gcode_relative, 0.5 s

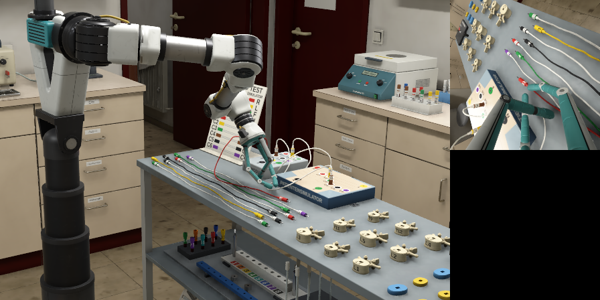R 563 -309 47, 6 -61 -79, -8 78 -61, 40, tips 0 53 154, 11 6 200, -12 7 199. Base. Camera -838 -1829 763, 60 75 -28, 79 -62 2

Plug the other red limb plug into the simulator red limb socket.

G91 G1 X2.8 Y-18.6 Z-22.8 A0.0 B0.0 C0.0 S40.6
